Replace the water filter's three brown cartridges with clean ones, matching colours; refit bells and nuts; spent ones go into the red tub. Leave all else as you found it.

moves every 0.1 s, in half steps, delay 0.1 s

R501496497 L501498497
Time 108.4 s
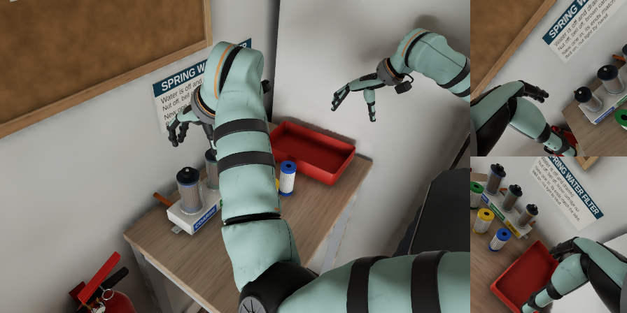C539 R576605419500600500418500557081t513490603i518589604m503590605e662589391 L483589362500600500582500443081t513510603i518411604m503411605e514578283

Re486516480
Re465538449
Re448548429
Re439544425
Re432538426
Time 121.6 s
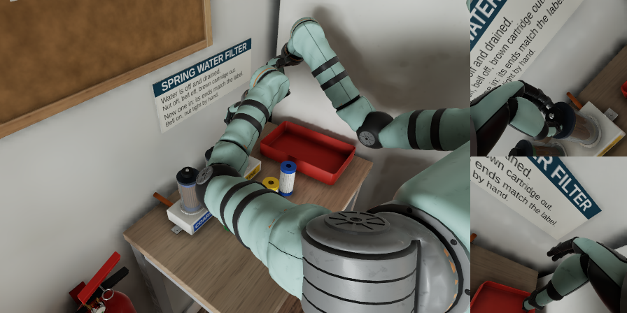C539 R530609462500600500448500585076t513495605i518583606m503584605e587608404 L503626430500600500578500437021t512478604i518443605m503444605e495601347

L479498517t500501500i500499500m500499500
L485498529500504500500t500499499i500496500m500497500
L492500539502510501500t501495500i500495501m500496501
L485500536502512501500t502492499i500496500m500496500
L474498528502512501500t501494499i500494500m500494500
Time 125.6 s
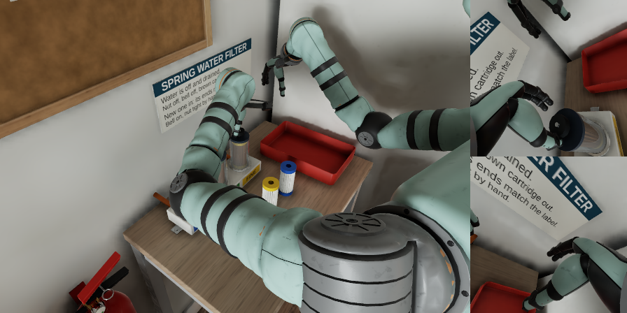C539 R529609462500600500448500585076t513495605i518583606m503584605e587608403 L505625434499600500501500400052t505498603i518433605m503433605e486598342

L516498538500512500500t512495501
L491498534500512500500t507491501
L474498523500512500500t502489500
L466498504501512498500t498491500
L468496483503512500500t495495500
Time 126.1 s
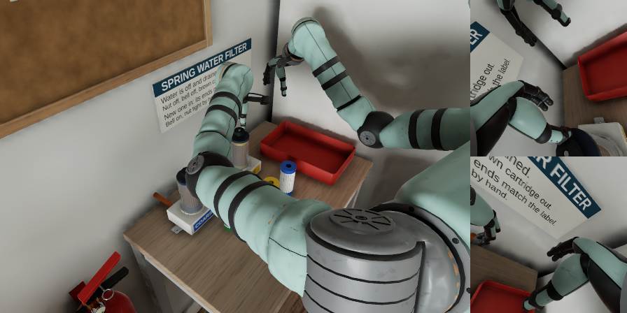C539 R530609463500600500448500585076t513495605i518583606m503584605e587608404 L503626442500600499490500401042t519487604i518433605m503433605e490594347

L478496466502512501500t495498500
L495498458500512500500t496502500
L515498461500512500500t498505500
L530496468500512500500t501506500
L523496470
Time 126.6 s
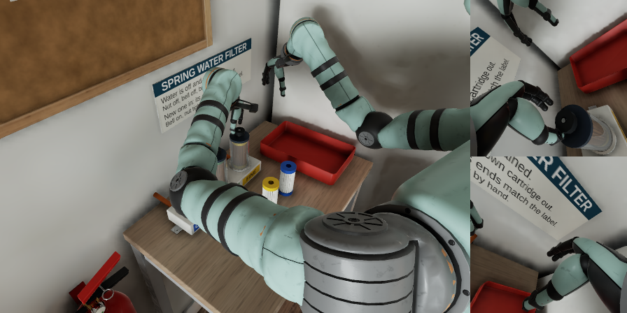C539 R529609462500600500448500585076t513495605i518583606m503584605e587608403 L502625433500600501478500402044t509489604i518433605m503433605e484598340

L511494473t504501500
L502496481t502500500
hold
Lt500499500
hold
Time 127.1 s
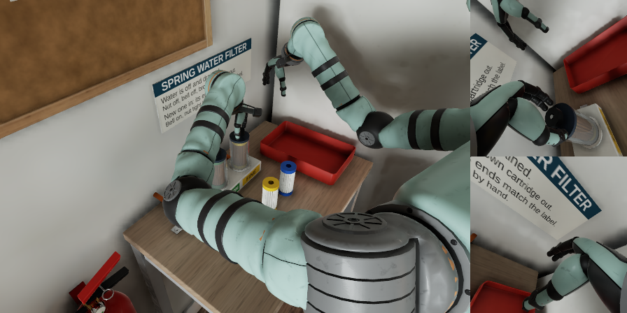C539 R530609463500600500448500585076t513495605i518583606m503584605e587608404 L503625429500600500478500402044t513489604i518433605m503433605e482599338

hold
hold
L502496497
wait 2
L502498497500498500500t500497500i500503500m500503500
L502496497500496500500t500492500i500508500m500508500
L501496498500500500500t500488500i500512500m500512500
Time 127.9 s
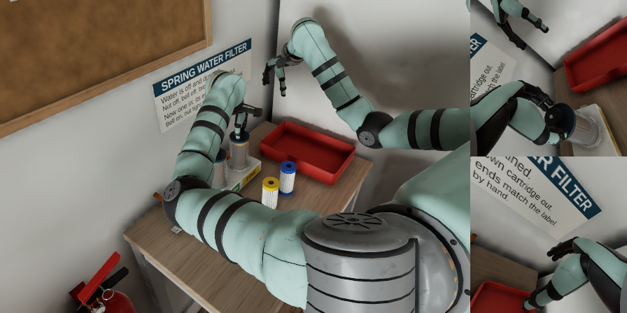C539 R530609463500600500448500585076t513495605i518583606m503584605e587608404 L504625429500600500479500402038t513486604i518436605m503436605e482599337

Lt500497500i500503500m500503500
L501496498500488500500t500493499i500504499m500502499
L501496498500466500500t501485496i499509497m500504498
L502498497500436500500t502475491i499516495m501509497
L502498497500412500500t502477492i499516496
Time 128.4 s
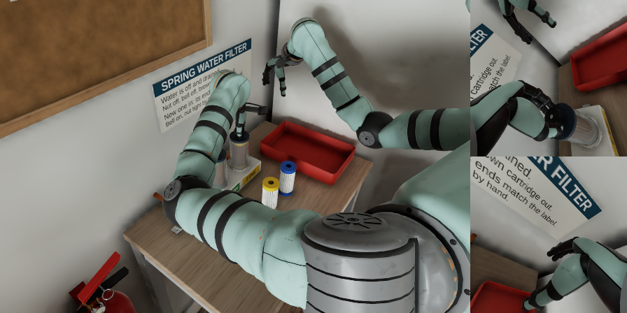C539 R530609463500600500448500585076t513495605i518583606m503584605e587608404 L503625429500600500505500400022t514476603i518442604m503442604e482600338

L501496498502402501500i499516495m501509497
L501496498500404503500
L502492497500428503500
L501484496502452501500i500516495
L501476496500466500500e522484524
